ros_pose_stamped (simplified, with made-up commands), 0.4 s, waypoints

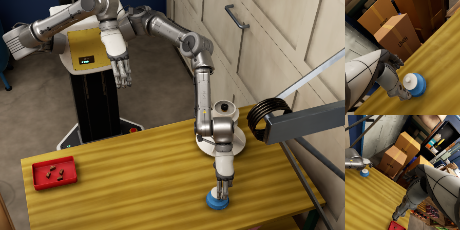R 614 11 528, 0 0 -100, 100 0 0, 104, tips 9 -10 133, 25 112 135, 7 113 135, -11 113 131. L 872 294 104, -1 0 -100, -97 23 1, 84, tips 11 -1 134, 25 -102 136, 7 -101 135, -11 -43 72. Base. Camera 1824 -237 1544, -67 24 -70, 33 95 1
right_pose: {position: {x: 0.6142, y: 0.0114, z: 0.5276}, orientation: {x: -0.707, y: -0.707, z: 0.001, w: 0.000}}
right_gripper: {position: 0.1037}
right_thumb: {thumb_x: 0.0088, thumb_y: -0.0100, thumb_z: 0.1331}
right_index: {index_x: 0.0249, index_y: 0.1122, index_z: 0.1349}
right_middle: {middle_x: 0.0065, middle_y: 0.1127, middle_z: 0.1353}
right_ring: {ring_x: -0.0114, ring_y: 0.1131, ring_z: 0.1313}
left_pose: {position: {x: 0.8724, y: 0.2937, z: 0.1037}, orientation: {x: 0.620, y: -0.785, z: -0.002, w: 0.002}}
left_gripper: {position: 0.0840}
left_thumb: {thumb_x: 0.0105, thumb_y: -0.0013, thumb_z: 0.1341}
left_index: {index_x: 0.0253, index_y: -0.1015, index_z: 0.1358}
left_middle: {middle_x: 0.0065, middle_y: -0.1014, middle_z: 0.1352}
left_ring: {ring_x: -0.0107, ring_y: -0.0432, ring_z: 0.0715}
base: {forward: 0.0000, left: 0.0000, turn_left: 0.000}

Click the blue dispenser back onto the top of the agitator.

right_pose: {position: {x: 0.6145, y: 0.0111, z: 0.5274}, orientation: {x: -0.707, y: -0.707, z: 0.001, w: 0.000}}
left_pose: {position: {x: 0.8719, y: 0.2954, z: 0.0863}, orientation: {x: 0.615, y: -0.788, z: -0.004, w: 0.002}}
left_gripper: {position: 0.0740}
left_thumb: {thumb_x: 0.0117, thumb_y: -0.0058, thumb_z: 0.1341}
left_index: {index_x: 0.0253, index_y: -0.0967, index_z: 0.1358}
left_middle: {middle_x: 0.0065, middle_y: -0.0931, middle_z: 0.1352}
left_ring: {ring_x: -0.0107, ring_y: -0.0433, ring_z: 0.0708}
base: {forward: 0.0000, left: -0.0002, turn_left: 0.000}
